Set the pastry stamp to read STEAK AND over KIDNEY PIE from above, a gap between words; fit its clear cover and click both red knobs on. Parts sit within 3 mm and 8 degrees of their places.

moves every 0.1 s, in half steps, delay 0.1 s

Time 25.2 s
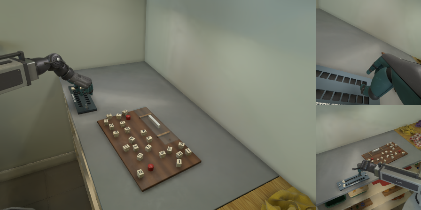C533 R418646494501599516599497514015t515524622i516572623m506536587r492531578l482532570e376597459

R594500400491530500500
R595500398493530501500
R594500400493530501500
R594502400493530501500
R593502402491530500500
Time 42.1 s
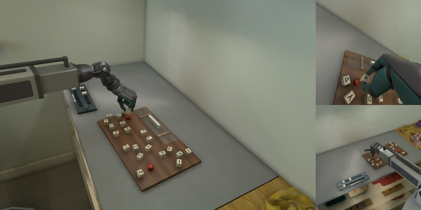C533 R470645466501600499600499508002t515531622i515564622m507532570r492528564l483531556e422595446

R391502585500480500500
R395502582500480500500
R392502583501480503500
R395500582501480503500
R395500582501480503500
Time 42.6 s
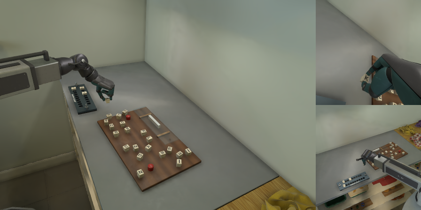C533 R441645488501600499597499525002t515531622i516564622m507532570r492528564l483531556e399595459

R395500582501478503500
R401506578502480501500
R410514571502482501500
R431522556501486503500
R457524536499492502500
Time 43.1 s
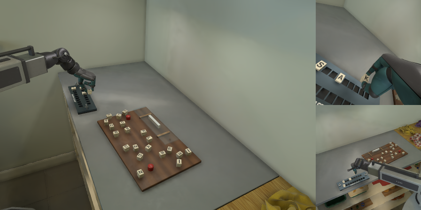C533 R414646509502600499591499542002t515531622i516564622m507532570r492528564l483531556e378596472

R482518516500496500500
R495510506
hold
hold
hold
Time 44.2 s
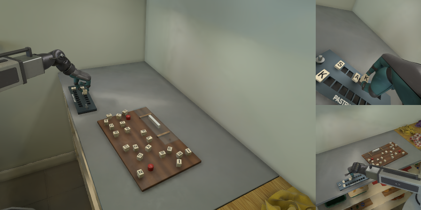C533 R408650513502600499589499546002t516531622i516564622m507532570r492528564l483531556e374599475

hold
hold
R503504499499498502500
R501508498499496502500
R501512498500496500500
R501512498
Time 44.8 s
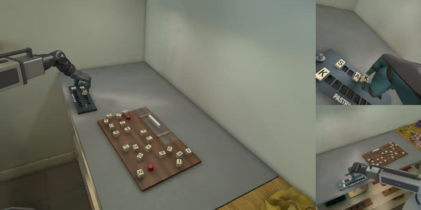C533 R408651513501600498588500547002t516531622i516564622m507532569r492528564l483531556e374599475

R503510499
R503510499
R503512499
R503512499
R502512501
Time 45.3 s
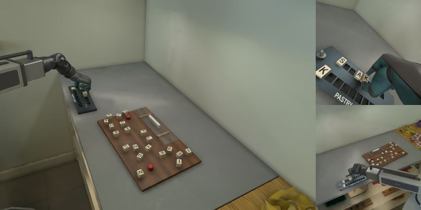C533 R408655513501600499588499548002t516531622i516564622m507532569r492528564l483531556e374602475

R502510501
hold
hold
R503500499t501514495i502487497
Rt500506498i501494499r500500499
Rt500499500i500501500r500500501
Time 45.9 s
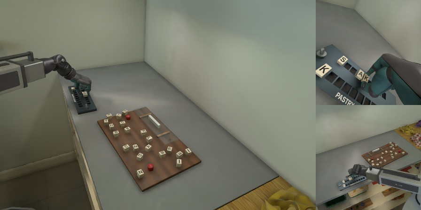C533 R408656513501600499588499548002t516531622i516564622m507532570r492528564l483531556e374604475

Rr499500500
Rr500500499
Rt501500500i499501500r500500499
Rt500499500i499502500
Rt500495499i500506500m500500503r500500502l500500502
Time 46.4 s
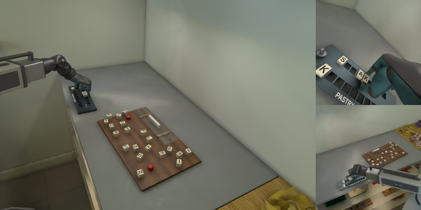C533 R408656513501600499588499548005t516529622i515566623m507532570r492528565l483531557e374604475

Rr500501506
Rt499496500i500503500m499502508l500500508
Rm500501507r499502508l500500510
Rm499503511r499502507l499501509
Rt500501500m500502506r499501503l500500505
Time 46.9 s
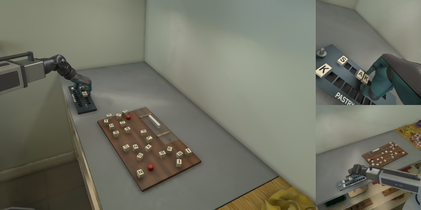C533 R408656513501600499588499548013t515524622i515570623m507533578r492530574l483531565e374604475

R503488499t500501500m500503505r500501503l500501502
R504474495m500501503l500501502
R523466473m500501503l500501502
R550466444l500501502
R572474419499498502500
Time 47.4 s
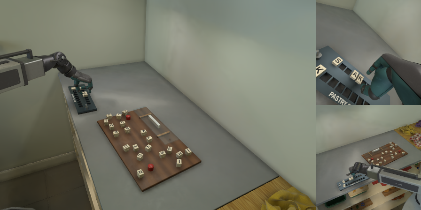C533 R411651510501600499588499548014t515525622i515571623m507536586r492531578l482532569e375600473

R582488407m500500501
R585498405502498501500l500500501
R586500403
R585500405
R583500404500498500500
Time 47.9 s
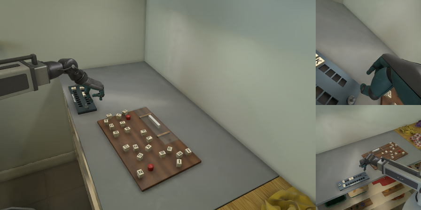C533 R432648485500600500587500549014t515525622i515571623m507536587r492531579l482532570e392597452

R577502412
R569502421
R552500443
R534500463
R517500481
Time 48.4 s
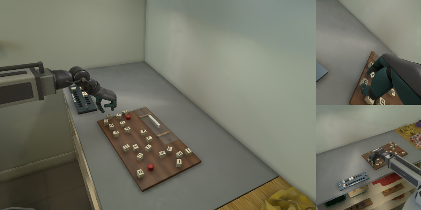C533 R449648465500600500587500550014t515525622i515571623m507536587r492531579l482532570e406597434

hold
hold
hold
hold
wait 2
R499502502
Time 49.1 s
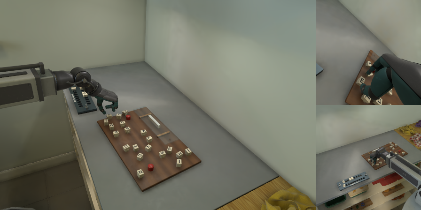C533 R450648464500600500587500550014t515525622i515571623m507536587r492531579l482532570e408597432

hold
hold
hold
R502510501
R502522501500498500500
R502528501
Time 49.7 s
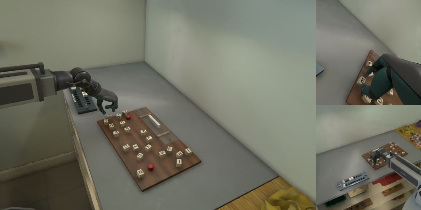C533 R450650464500600500587500550014t515525622i515571623m507536587r492531579l482532570e408599432

R503526499
R503516499
hold
R502500501
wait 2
Rt500503500i500497500
Rt500505500i500496500
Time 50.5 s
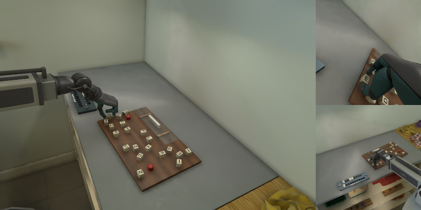C533 R450654464500600500586500551014t515525622i515571623m507536587r492531579l482532570e408602432

Ri500495500
Rt500504500i501495499
Rt500504500i501495499
Rt499500500i500501500
Rt500506498i500496500m500500499r500500498l500500499
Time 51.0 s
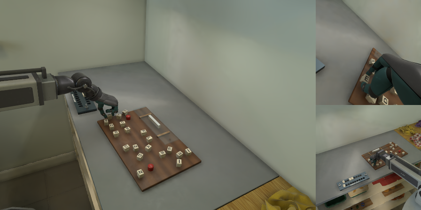C533 R450654464501600500586500551006t515529622i516565622m507536587r492531579l482532570e408602432

Rt501511496i501490498m500498496r500499496l501499496
Rt502514495i502485497l502499496
Rm500498496r500499496l502499496
R499492502i502485497m500498496r500499496l502500496
R498476505t501514495m500498496r500499496l501499496
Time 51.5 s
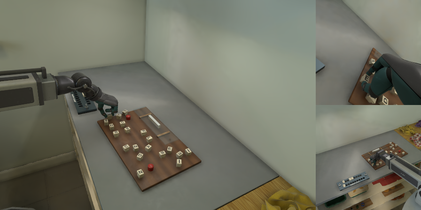C533 R450654464500600500586500551003t515531621i516563622m507534582r492530574l483531565e408601432

R477466522m500499496r500499496l501499496
R444470551499502502500m500499496r500499496l500499496
R418480575t502515495m500499496r500499496
R405492584500502500500m500499496r500499496l500500498
R401498587500502500500m500499496r500499496l500501498
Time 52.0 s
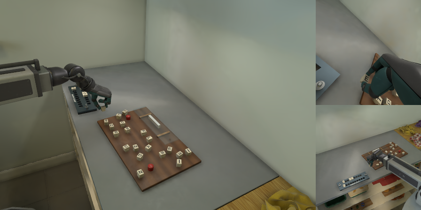C533 R439648474500600499587500550002t515530622i516563622m507532577r492529569l483530560e399596440

R400500589500504500500
R402500590i502488497m500500497r500500497l500501499
R400500591502502501500
R407502585502502501500
R414506578500502500500i502486497m500501498r500501498
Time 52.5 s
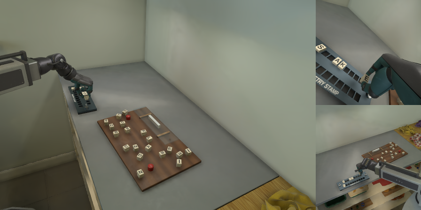C533 R410647499501600499588499547002t516531621i516564622m507532572r492528565l483531557e373596463

R433510560
R459514536
R483514519501500503500
R495508506
hold
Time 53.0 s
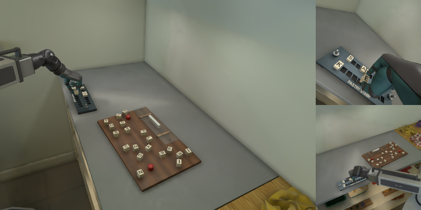C533 R397650511501600499589499546002t516531621i516563622m507532570r492529564l483531557e365599472

hold
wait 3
R505500498
hold
hold
R503498499
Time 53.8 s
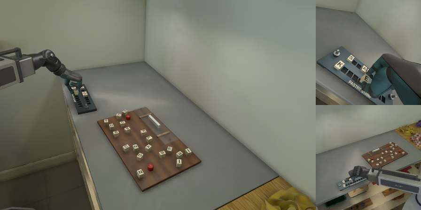C533 R397650511501600499589500546002t516531621i516563622m507532570r492529564l483531557e365599472

hold
R503500499
R503506499501502498500
R501510498502502496500
R501510498
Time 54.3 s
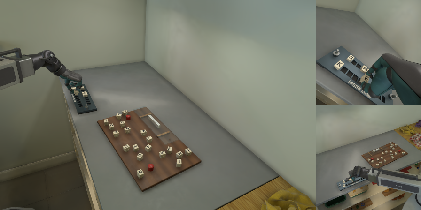C533 R397651511502600500589498546002t516531621i516563622m507532570r492529564l483531557e365599472

R503510499
R503512499500502500500
R503512499
R503512499
R503512499
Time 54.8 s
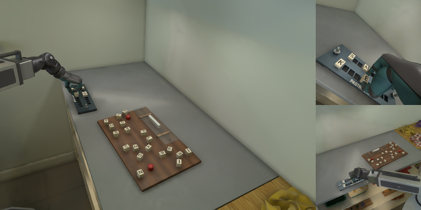C533 R397654511503600500589498545002t516531621i516563622m507532570r492529564l483531557e364602471

R503512499
R502510501
R502506501
hold
hold
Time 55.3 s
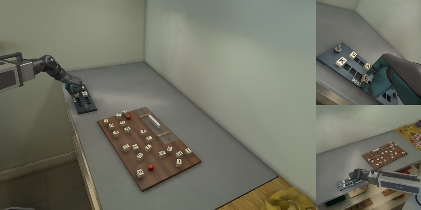C533 R397656511503600500589498545002t516531621i516563622m507532570r492529564l483531557e364604472

Rt501511497i501490498
Rt500504499i500497499
R503500499t500499500i500501500r500500501
Rr500500501
Rt500499500r500500499
Rt500499500i500501500r500500499
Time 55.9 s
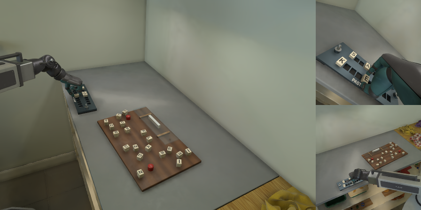C533 R397656511503600500589498545005t515529622i516565622m507533570r492529565l483531557e364604472

Rt500497500i499503501
Rt500495500i499507501m500500504r500500503l500500503
Rt500496500i500505500m500501505r499501507l500500504
Rt500499500i500502500m500502511r499501505l500500509
R503498499m500502507l500500505
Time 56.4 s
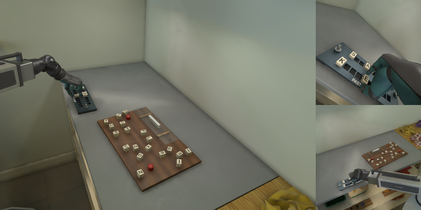C533 R397656511503600500589498545012t515524622i515570623m507533573r492529568l483531559e364604472

R506482496500498500500r500502507l499501505
R517464492500494500500m500501503r500500505l500501505
R553462471500478500500r500501504l500501504
R589472448499460502500m499501503r500501502l500501504
R608484431499452502500m499501503
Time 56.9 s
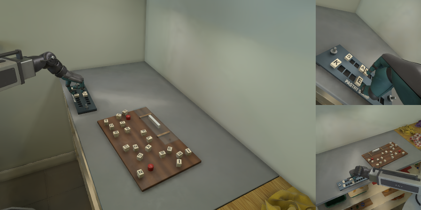C533 R402651508503600500586498551013t515525622i515570623m507535582r492530577l482532568e369599468

R616494423500448500500m500501503
R612500417498448499500
R610500412498450499500m500501502l500500501
R608500406500450500500
R604500402500450500500
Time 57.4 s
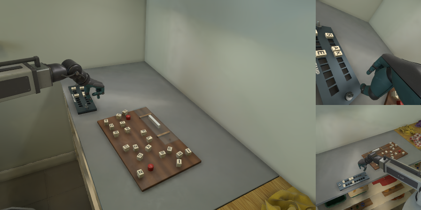C533 R431649487502600500555499584014t515525622i515570623m507536585r492532578l482532570e400597445

R598500400499452497500m500500501
R595500398499452497500
R590500394498452499500
R590500389498454499500
R584502387498456499500
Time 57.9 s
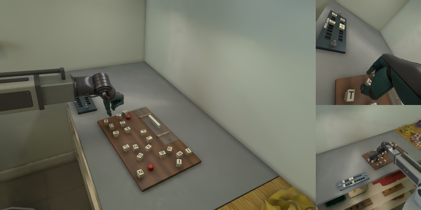C533 R456648460503600501514498599014t515525622i515570623m506537587r492532578l482532570e432598421

R580502387498456499500
R576500385496456498500
R573500384496458500500
R566502389497462503500
R556502400496466505500
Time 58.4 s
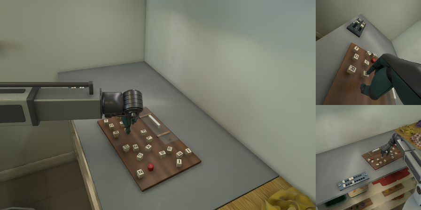C533 R477648429503600502474499597014t515525622i515570623m506537587r492532578l482532570e461598398

R539500428494474504500
R524500456494484504500
R510500483497492503500
hold
hold
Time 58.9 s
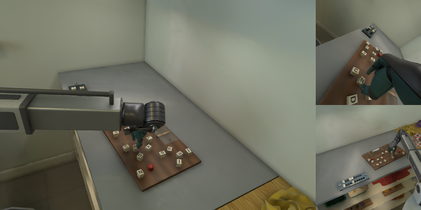C533 R486648412500600501455499589014t515525622i515570623m506537587r492532578l482532570e477598386

hold
hold
hold
R498502504
hold
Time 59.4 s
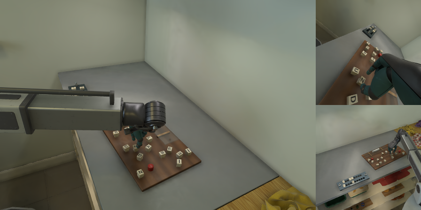C533 R486649412500600500455500589014t515525622i515570623m506537587r492532578l482532570e477598387

hold
R501500503
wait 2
R500510500
R500520500
R502526501
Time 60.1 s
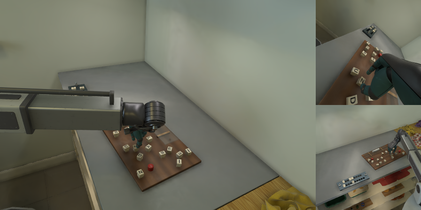C533 R486650412500600500455500589014t515525622i515570623m506537587r492532578l482532570e477600387

R501526503
R499518502
hold
hold
hold
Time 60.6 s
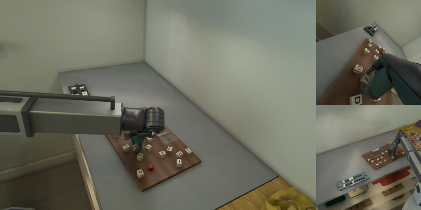C533 R486654413500600500455500589014t515525622i515570623m506537587r492532578l482532570e477603387

hold
Rt500501500i500499500
Rt500505500i500495500
hold
Rt499504500i500495499
Rt500504500i501496499
Rt500499500i500501500
